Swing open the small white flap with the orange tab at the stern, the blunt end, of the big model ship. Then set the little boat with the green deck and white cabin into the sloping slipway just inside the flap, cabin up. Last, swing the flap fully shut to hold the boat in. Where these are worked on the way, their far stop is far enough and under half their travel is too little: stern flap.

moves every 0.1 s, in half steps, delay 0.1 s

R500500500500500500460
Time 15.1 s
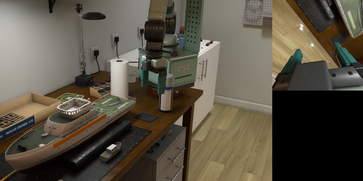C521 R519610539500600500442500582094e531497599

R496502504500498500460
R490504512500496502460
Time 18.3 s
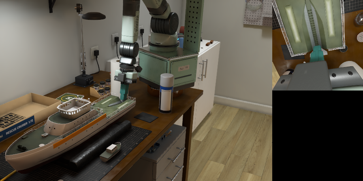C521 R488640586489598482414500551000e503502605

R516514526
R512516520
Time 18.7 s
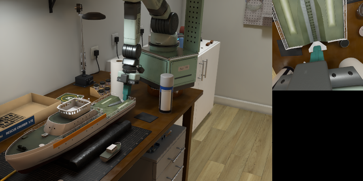C521 R491644591489598482414500551000e503504603

R502510504
R500506502
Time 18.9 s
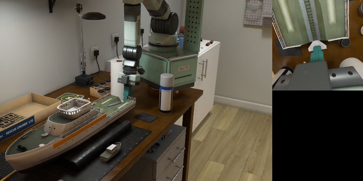C521 R492645591489598482414500551000e502506602

hold
hold
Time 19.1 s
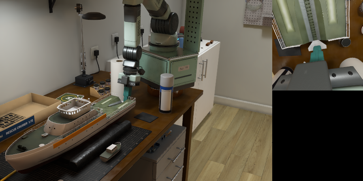C521 R492645591489598482414500551000e502506601

R502490498500504500500
R506478496502510500500
R510458492502518498500
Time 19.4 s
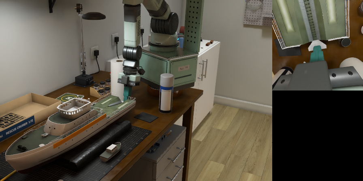C521 R492645591489598482415500552000e503506602

R512442488502528498500
R510436474504542496500
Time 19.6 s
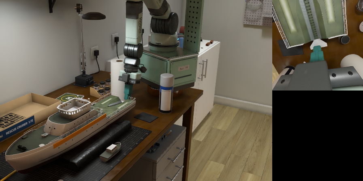C521 R493641591489598484418500557000e506502604

R507444458506556494540
R501458434506572492540
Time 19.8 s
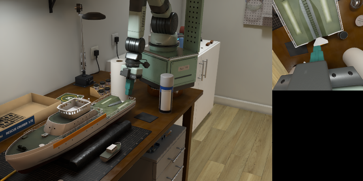C521 R494634588488598487427500568000e512496607

R497478418506580490540
R493490402504590488530
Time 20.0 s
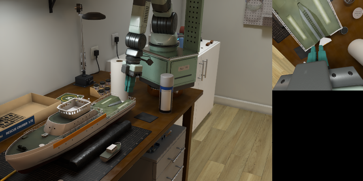C521 R494629582488599492447500585016e519494607

R489496398502592488500
R489498396500592488500
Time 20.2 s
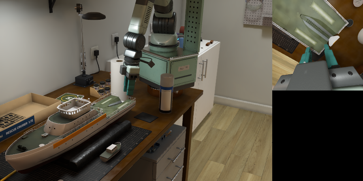C521 R493628571490600498478500598045e525497601

R489498396498592488500
R489498394494592488500
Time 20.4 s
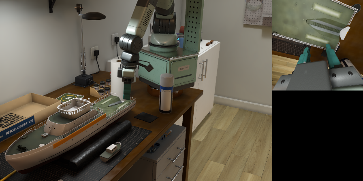C521 R492627560495600501513500599046e528503595

R487498392492594490500
R487498392492592492500
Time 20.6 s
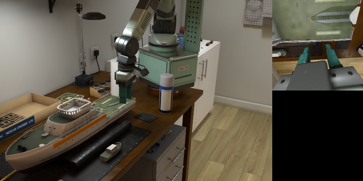C521 R491627549500600500546500589046e530509589

R485500390490594492500
R483508394488594494500
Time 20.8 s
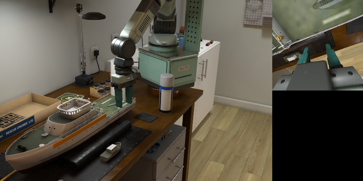C521 R490627537502600498574500568046e531516585

R479518394486594496500
R475528396486592500500
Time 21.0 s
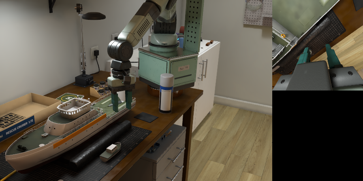C521 R488627525503600493592500538046e531524580

R473536400486590500500
R473536410488584502500
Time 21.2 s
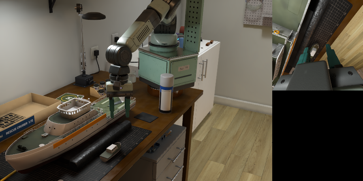C521 R486630514501599488600500505046e531533577

R475532426490572504500
R481524446492552504500
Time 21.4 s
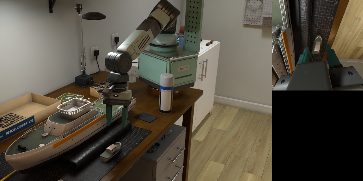C521 R484634504496599484597500474046e530543574

R486514466494532504500e492550494
R490506484496514502500e500526498
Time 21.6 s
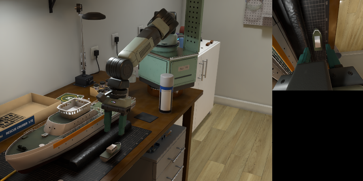C521 R482637498492598483589500455046e528552573

hold
hold
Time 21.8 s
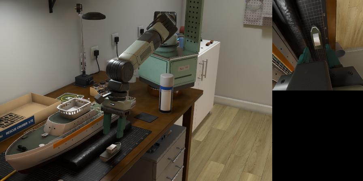C521 R481638496490598483586500449046e528555572

hold
R498510500
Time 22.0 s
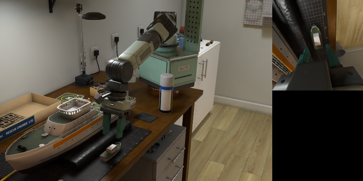C521 R481638496490598482586500449046e528555572

R498522498
R498538498e496536498
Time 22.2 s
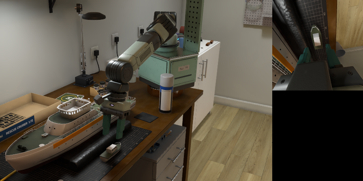C521 R481639496490598482586500449046e528556572

R496546498e498550498
R496546498e496552500
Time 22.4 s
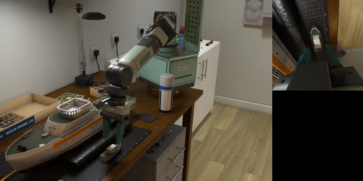C521 R481643495490598482586500449046e527559572

R498538496e496546502
R498526498e498536502
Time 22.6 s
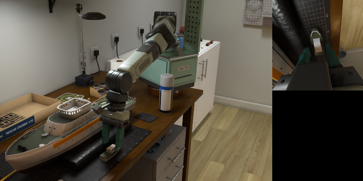C521 R480648495490598482586500449046e527565572

R498516498e500526502
hold
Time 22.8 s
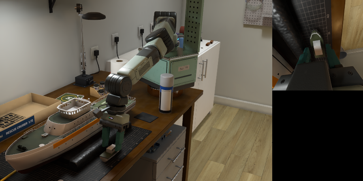C521 R480650495490598482586500449046e527569572

R502502500
hold
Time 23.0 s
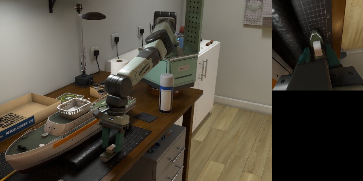C521 R480651495490598482586500449046e527571572

R500500500500500500472
hold
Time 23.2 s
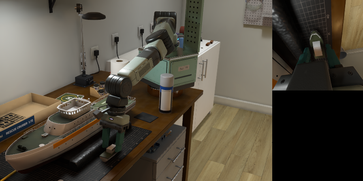C521 R480651495490598482586500449046e527571572

hold
hold
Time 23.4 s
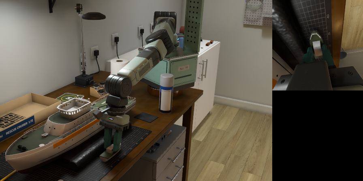C521 R480651495490598482586500449021e527571572

hold
hold
R500500500500500500497
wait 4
R500494500500500500496
R500484502
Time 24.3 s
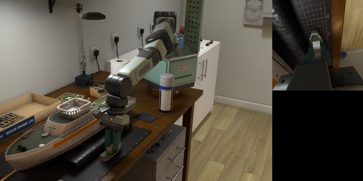C521 R480651495490598482586500449020e527571572

R502468504500496500500
R504454508500490500500
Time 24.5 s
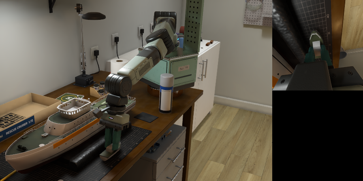C521 R480650495490598482586500449020e527570572

R510442518502474500500
R518432530502456500500
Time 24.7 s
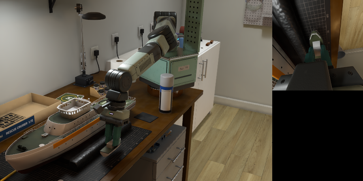C521 R480645496490598482588500452020e530565572

R525432540502436500500
R531436548504422500500e532418508
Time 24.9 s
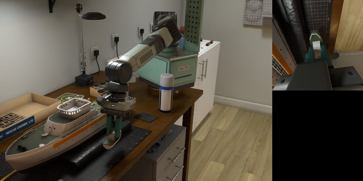C521 R482637499493598481594500467020e535556572

R533442556506414500500e526424512
R529454560506414500500e518432516
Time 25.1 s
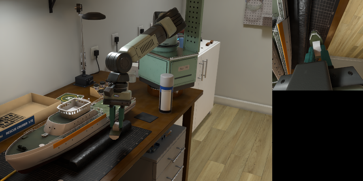C521 R485630504499598480600500495020e538547573

R529468568506412500500
R529480574506412502500
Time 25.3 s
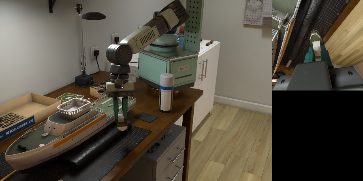C521 R489625510504598483597500526020e541539574

R527488578506412504500
R523492578506410504500e516454518
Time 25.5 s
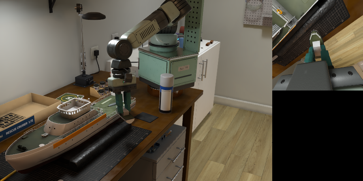C521 R492623518509599486583500555020e542532576

R515496580506412504500e512458518
R507496584504410506500e506456520
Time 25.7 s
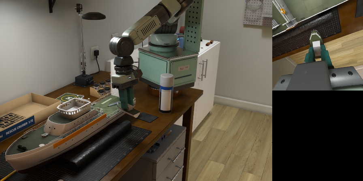C521 R494622526511599491561501579020e544527579

R495496586502410506500e496454522
R481498584502414504500e486458522
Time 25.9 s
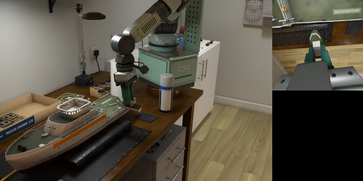C521 R495622536511599496531501595020e545522581

R471500590502412504500
R469500588500412506500
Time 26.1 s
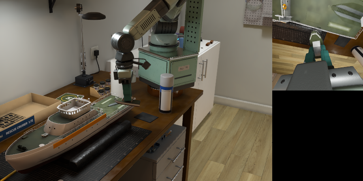C521 R494622545510600499500501600020e543517583

R467500590498410506500
R467502584500416504500
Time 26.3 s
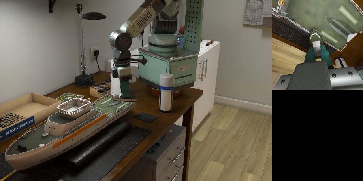C521 R490622554507600502467500595020e540512587

R467510572500424502500e462476522
R471518556502438500500
